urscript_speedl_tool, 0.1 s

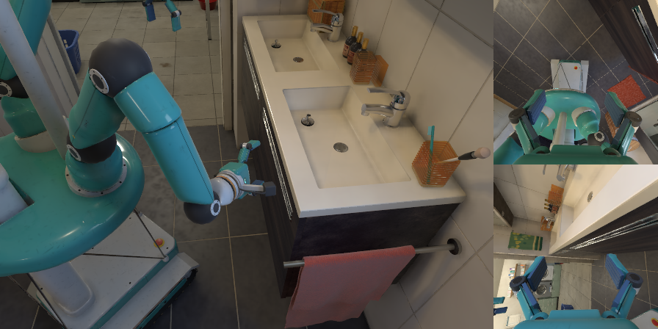R 42 586 583, 51 29 81, 13 91 -40, 96. L -235 405 967, 0 100 0, 79 0 -61, 96. Camera 1112, 2 71 70, 100 -2 0

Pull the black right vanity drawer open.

speedl(in_tool([0.032, 0.120, 0.033, 0.31, 0.50, 0.36]), a=5) # right
rq_move(0) # right
speedl(in_tool([0.000, 0.000, 0.000, 0.00, 0.00, 0.00]), a=5) # left
rq_move(0) # left
